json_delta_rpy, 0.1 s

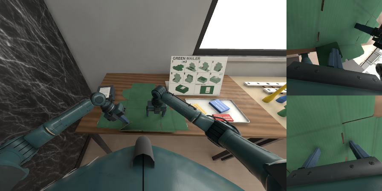R 472 -81 15, 1 0 -100, -2 -100 0, 90. L 394 96 63, -12 -57 -81, 4 -82 57, 0. Base. Head 0 45. Camera 108 0 564, 71 0 -71, 0 -100 0

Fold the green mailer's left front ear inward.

{"left": {"position": {"x": 17.2, "y": 8.3, "z": 2.5}, "rotation": {"roll": 2.5, "pitch": -1.7, "yaw": 0.0}}}
